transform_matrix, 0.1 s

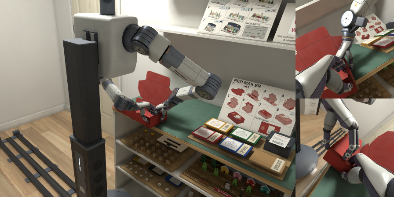R 350 -117 892, 0 0 -100, -6 100 0, 6, tips 15 47 123, 21 68 125, 4 67 124, -12 67 120, -27 68 109. L 277 -92 931, 40 -27 -88, -90 7 -43, 51, tips 15 -15 125, 22 -82 125, 4 -79 126, -12 -79 122, -27 -81 109. Base. Camera -675 -896 1590, 69 60 -40, 67 -74 4
right matrix: -0.998 -0.058 0.004 0.350 -0.058 0.998 -0.003 -0.117 -0.004 -0.004 -1.000 0.892; gripper: 0.006; thumb: 0.015 0.047 0.123; index: 0.021 0.068 0.125; middle: 0.004 0.067 0.124; ring: -0.012 0.067 0.120; little: -0.027 0.068 0.109
left matrix: -0.176 -0.900 0.398 0.277 -0.961 0.068 -0.269 -0.092 0.215 -0.430 -0.877 0.931; gripper: 0.051; thumb: 0.015 -0.015 0.125; index: 0.022 -0.082 0.125; middle: 0.004 -0.079 0.126; ring: -0.012 -0.079 0.122; little: -0.027 -0.081 0.109
base: 0.000 0.000 0.000

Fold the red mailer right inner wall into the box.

right matrix: -0.998 -0.058 0.000 0.351 -0.058 0.998 -0.003 -0.117 0.000 -0.003 -1.000 0.889; gripper: 0.004; thumb: 0.015 0.049 0.122; index: 0.021 0.067 0.125; middle: 0.004 0.068 0.124; ring: -0.012 0.068 0.121
left matrix: -0.171 -0.908 0.382 0.280 -0.964 0.073 -0.257 -0.091 0.205 -0.412 -0.888 0.912; gripper: 0.049; thumb: 0.014 -0.015 0.125; index: 0.021 -0.078 0.126; little: -0.028 -0.082 0.110
